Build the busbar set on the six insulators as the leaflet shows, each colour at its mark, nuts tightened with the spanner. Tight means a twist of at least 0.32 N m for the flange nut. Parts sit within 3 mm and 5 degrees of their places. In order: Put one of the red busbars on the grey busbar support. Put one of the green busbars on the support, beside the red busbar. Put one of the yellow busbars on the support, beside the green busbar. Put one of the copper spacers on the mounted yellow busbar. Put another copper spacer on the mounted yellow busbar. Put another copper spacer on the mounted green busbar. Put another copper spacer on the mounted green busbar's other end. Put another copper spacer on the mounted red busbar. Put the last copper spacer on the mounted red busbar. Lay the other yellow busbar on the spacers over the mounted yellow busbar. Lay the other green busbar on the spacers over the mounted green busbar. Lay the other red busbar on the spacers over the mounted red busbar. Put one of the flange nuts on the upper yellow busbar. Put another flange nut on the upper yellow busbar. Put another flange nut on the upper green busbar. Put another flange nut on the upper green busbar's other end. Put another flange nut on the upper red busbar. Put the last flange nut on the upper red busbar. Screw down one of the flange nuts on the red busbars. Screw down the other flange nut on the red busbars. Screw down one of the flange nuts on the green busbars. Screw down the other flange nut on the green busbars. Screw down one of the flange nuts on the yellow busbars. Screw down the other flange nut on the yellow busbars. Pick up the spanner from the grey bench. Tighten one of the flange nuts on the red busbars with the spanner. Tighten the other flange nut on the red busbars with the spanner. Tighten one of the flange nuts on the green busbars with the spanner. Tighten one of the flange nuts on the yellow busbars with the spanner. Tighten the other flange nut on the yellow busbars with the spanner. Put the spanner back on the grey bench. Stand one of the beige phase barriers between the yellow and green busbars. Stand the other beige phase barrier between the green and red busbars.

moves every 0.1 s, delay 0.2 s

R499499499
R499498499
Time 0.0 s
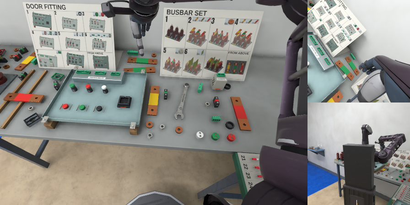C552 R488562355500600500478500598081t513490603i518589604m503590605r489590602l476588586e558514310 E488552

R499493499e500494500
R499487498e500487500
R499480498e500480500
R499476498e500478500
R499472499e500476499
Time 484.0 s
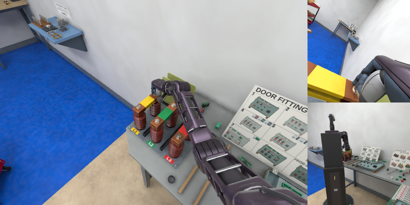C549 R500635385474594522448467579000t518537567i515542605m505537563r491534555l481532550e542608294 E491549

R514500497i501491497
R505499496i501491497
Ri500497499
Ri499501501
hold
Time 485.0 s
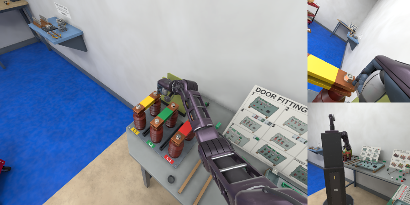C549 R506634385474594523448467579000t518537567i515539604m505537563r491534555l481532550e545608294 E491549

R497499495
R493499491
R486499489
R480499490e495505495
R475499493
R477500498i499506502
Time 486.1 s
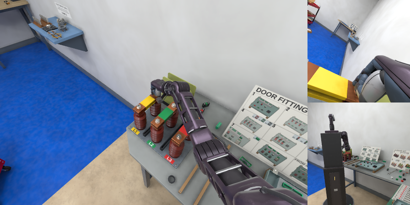C549 R499635384474594522448467579000t518537567i515540605m505537563r491534555l481532550e542608294 E491549

R519499499i500496499
R509500492
R498499488i500495498
R486499489i500498499
R480500491
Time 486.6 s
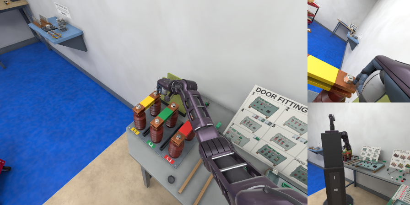C549 R505634384474594523449467579000t518537567i514542605m505537563r491534555l481532550e545609292 E491549

R475500494i500500501
R478500498
R489500505
R502500509i500502501
R513499510i500501500
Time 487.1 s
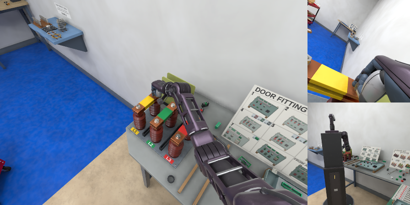C549 R498634382474594523448467579000t518537567i515538604m505537563r491534555l481532550e542610292 E491549

R519499507i500502501
R521499503
R520500499i500498499
R509500492i500495499
R498499489i500494498
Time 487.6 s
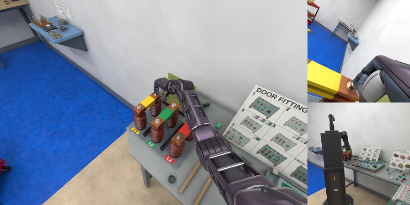C549 R505634386474594523449467579000t518537567i514547606m505537563r491534555l481532550e546608294 E491549

R486499489i500496499
R479500491i499500500
R475500493i500501500
R478500498i499504502
R489500505
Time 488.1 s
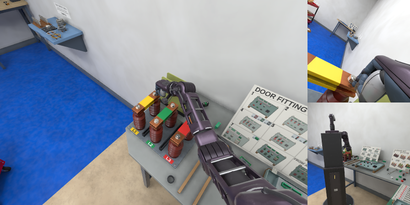C549 R500634382474594523449467579000t518537567i515535603m505537563r491534555l481532550e542611291 E491549

R502500509i500502501
R513499510
R518499507
R520499503
R520499499i500496499
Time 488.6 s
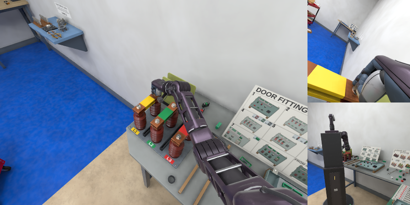C549 R500635385474594522448467579000t518537567i515544606m505537563r491534555l481532550e543608294 E491549

R514500497i500495499
Ri500495498
Ri500498499
R497499499
hold
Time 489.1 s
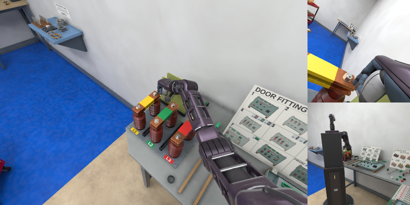C549 R506635386474594523448467579000t518537567i515538604m505537563r491534555l481532550e545608294 E491549

hold
Ri499503501e508497502
Re518493504
Ri500501501e523490506
Ri500501500e524488507
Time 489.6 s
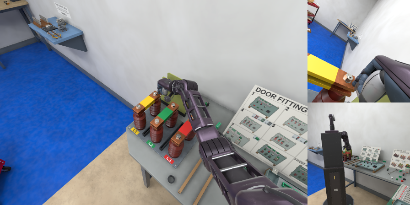C549 R506635385474594523448467579000t518537568i515539604m505537563r491534555l481532550e549607294 E491549

Ri500501500e523486507
R499499499e521484508
Re518484508
Re514487506
hold
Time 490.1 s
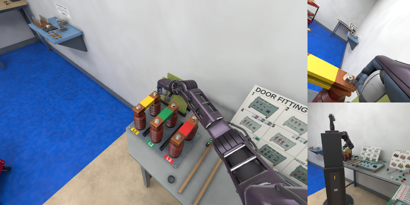C549 R506635386474594523449467579000t518537567i515540604m505537563r491534555l481532550e559600298 E491549

hold
hold
R497487496500499500500e498503498
R493477492500498500500e496507496
R481479480500493500500e491515491
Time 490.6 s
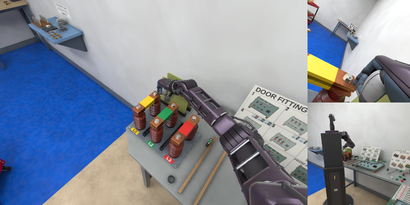C549 R506634385474594523449467579000t518537567i515540604m505537563r491534555l481532550e561599299 E491549

R470491469500489500500e485522486
R463497461500486500500e478526482
R463499461500486500500e476525481
R470502468500489500500e481518485
R478506477500492500500
